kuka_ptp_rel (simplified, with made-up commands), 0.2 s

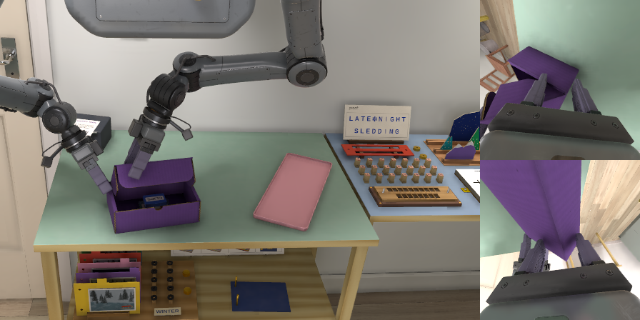R joints 22 26 -81 108 -53 -42 44, 154 45 155, -16 42 -90, -99 -10 13, 60. L joints 6 32 -45 82 -68 -21 22, 216 115 66, -31 -49 -82, 92 8 -39, 50. Torso joints 733. Base. Camera -1019 105 870, 83 -23 -50, -22 -97 8

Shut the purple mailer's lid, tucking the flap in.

R: PTP_REL {A1 -1.54, A2 0.53, A3 -5.41, A4 -0.07, A5 13.33, A6 -7.41, A7 -10.29}
R: GRIP(60.0)
L: PTP_REL {A1 0.05, A2 -0.02, A3 0.01, A4 -0.03, A5 -0.02, A6 0.01, A7 0.00}
L: GRIP(49.6)
